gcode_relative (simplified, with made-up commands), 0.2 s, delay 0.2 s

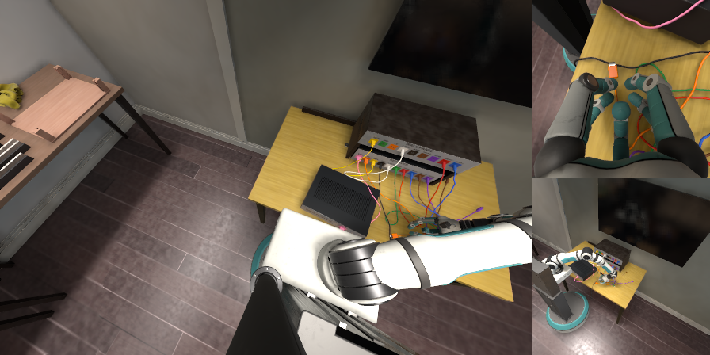R 350 -358 822, -19 60 -78, 75 -42 -51, 26, tips 0 -22 147, 21 -7 147, 12 16 147, 12 -17 93, -19 -6 146. Base. Camera -2 205 1638, 39 16 -91, 37 -93 0

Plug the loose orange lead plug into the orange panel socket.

G91 G1 X-10.0 Y12.5 Z-13.7 A-1.1 B-0.6 C0.0 S26.6
